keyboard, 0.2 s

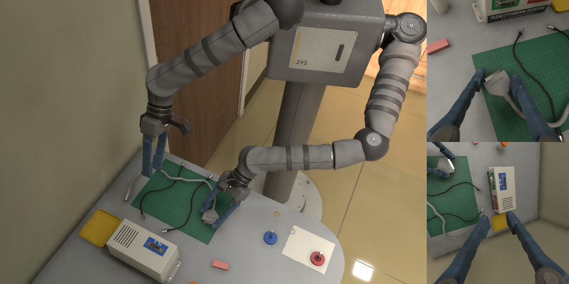R -161 879 593, -17 89 -43, -38 -46 -81, 35. L 1 1130 574, -53 76 -37, -56 1 83, 52. Camera 1154, 1 79 61, 100 -1 0

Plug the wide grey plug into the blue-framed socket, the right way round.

L> r8 x17
